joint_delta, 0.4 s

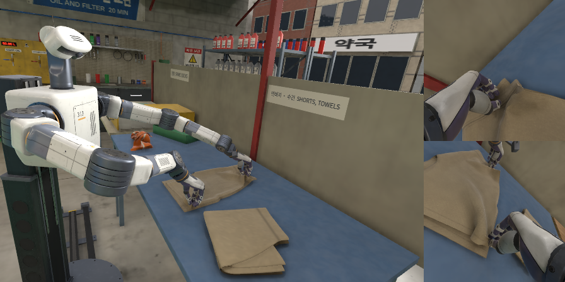R joints 83 29 -105 103 -134 52 -118, 546 -11 37, 0 0 -100, 86 51 0, 0, tips 14 38 125, 21 51 126, 2 49 126, -13 47 122, -27 49 110. L joints 75 28 -93 44 -132 40 -122, 804 328 21, 17 5 -98, -93 -32 -17, 10, tips 15 -35 125, 21 -59 126, 4 -59 125, -13 -60 122, -28 -62 109. Torso joints 661. Base. Camera 601 -886 580, 1 95 -30, 100 2 8

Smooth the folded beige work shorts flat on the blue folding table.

R499496499497502505502501t506541478i496476488m502488493r500500500l500500500 L496497499493500495499504t501504500m500499499r500500500l500500500
